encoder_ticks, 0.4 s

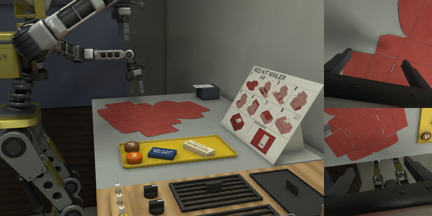R joints 123 7 -93 78 -58 98 -107, 403 27 392, 0 0 -100, 0 -100 0, 110. L joints 54 50 -55 78 71 -82 35, 526 328 76, 13 -13 -98, 24 -96 16, 110. Torso joints 419. Base. Camera 140 -1295 465, 30 91 -28, 95 -32 -1
3444,2127,991,2939,1384,3158,826,110,2666,2614,1426,2930,2861,1118,2446,110,419,0,0,2048

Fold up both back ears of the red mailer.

3445,2127,991,2937,1384,3159,826,110,2723,2562,1355,2906,2827,1132,2455,110,418,0,0,2048
